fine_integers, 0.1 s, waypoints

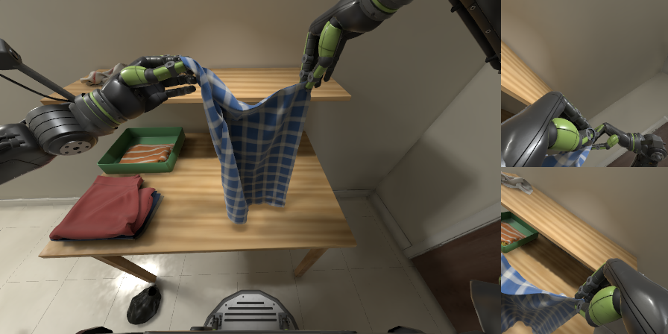R 462 -113 482, 4 19 -98, 98 18 8, 0, tips 16 34 124, 22 47 124, 4 45 125, -12 47 122, -28 49 109. L 419 112 523, -9 -97 24, -99 6 -13, 0, tips 15 -42 125, 17 -51 126, 4 -46 125, -13 -47 122, -27 -49 110. Base. Head 0 46. Camera 103 1 604, 70 0 -72, 0 -100 0
46228,-11314,48236,-19420,-23406,-2627,0,1554,3417,12368,2155,4666,12444,415,4550,12490,-1233,4688,12164,-2796,4877,10948,41894,11208,52284,9099,-11503,13483,0,1511,-4165,12450,1699,-5138,12564,433,-4586,12534,-1258,-4711,12175,-2722,-4938,10954,0,0,0,-12,8001

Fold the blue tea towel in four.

46157,-11221,48246,-19444,-23399,-2669,0,1734,5651,11444,1884,3442,11832,492,3957,12164,-1203,4646,12144,-2774,4951,10945,41811,11214,52245,9091,-11500,13486,0,1784,-6541,11393,1947,-3655,12033,473,-3978,12211,-1256,-4763,12162,-2707,-5019,10950,-24,-6,1,-12,8006
